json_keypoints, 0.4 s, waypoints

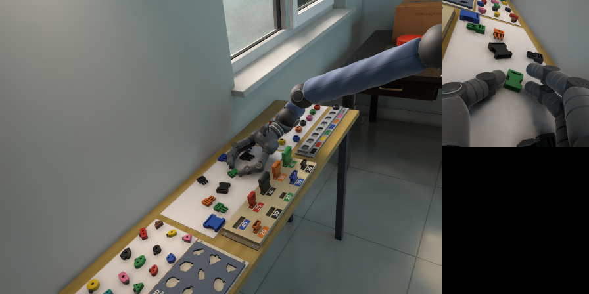R 850 -362 25, 38 86 -34, 92 -29 28, 30, tips 0 -27 177, 15 25 178, -15 26 178. Base. Camera 304 387 691, 53 -66 -53, -83 -54 -16
{"arm": {"points": [804.6, -465.2, 66.6, 827.1, -354.9, 18.3, 872.5, -369.1, 32.2], "thumb": [0.0, -26.6, 176.6], "index": [15.2, 25.2, 177.8], "middle": [-15.2, 25.6, 178.1]}, "base": [0.0, 0.0, 0.000]}

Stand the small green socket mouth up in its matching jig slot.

{"arm": {"points": [803.9, -464.2, 62.8, 828.2, -354.4, 14.8, 871.5, -368.4, 28.2], "thumb": [0.0, -24.6, 176.7], "index": [15.2, 23.2, 177.8], "middle": [-15.2, 23.7, 178.1]}}
